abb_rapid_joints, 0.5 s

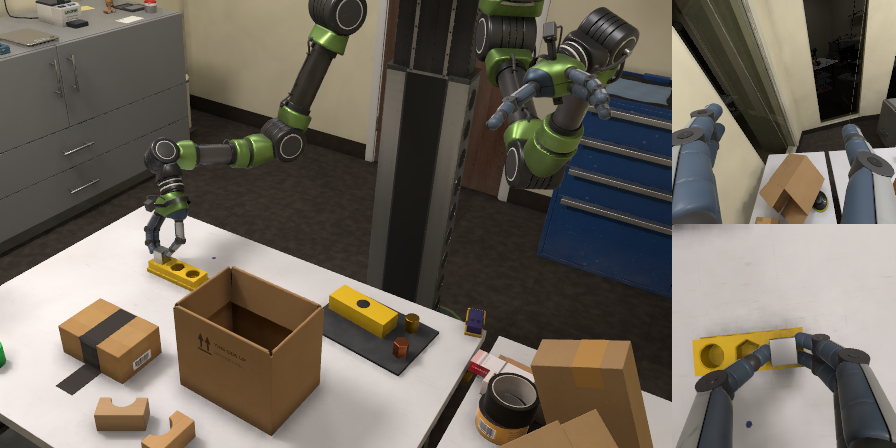R joints 32 19 81 46 -97 62, 609 -421 801, 42 -4 -91, -10 -100 0, 22, tips 0 -20 145, 12 19 147, -12 19 147. L joints 29 57 101 57 -100 60, 740 426 1397, 98 12 -16, 6 -93 -37, 126, tips 0 75 145, 12 -74 147, -12 -74 147. Torso joints 584. Camera 1649 522 1719, -78 -35 -52, -44 90 5
T_ROB_R: MoveAbsJ [31.6,18.8,81.3,46.4,-96.5,61.9], vmax, fine, tool0;
T_ROB_R: g_MoveTo 22.2;
T_ROB_R: Set_thumb [0.0,-20.3,145.0];
T_ROB_R: Set_index [11.5,19.0,146.7];
T_ROB_R: Set_middle [-11.5,19.0,146.7];
T_ROB_L: MoveAbsJ [29.3,57.4,101.3,56.7,-100.1,59.9], vmax, fine, tool0;
T_ROB_L: g_MoveTo 126.1;
T_ROB_L: Set_thumb [0.0,75.2,145.4];
T_ROB_L: Set_index [11.5,-74.1,146.5];
T_ROB_L: Set_middle [-11.5,-74.1,146.5];
Set_torso [584.0];

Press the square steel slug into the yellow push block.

T_ROB_R: MoveAbsJ [31.6,18.5,79.5,46.3,-95.1,60.5], vmax, fine, tool0;
T_ROB_R: g_MoveTo 7.2;
T_ROB_R: Set_thumb [0.0,-2.2,138.0];
T_ROB_R: Set_index [11.5,2.1,139.8];
T_ROB_R: Set_middle [-11.5,2.1,139.8];
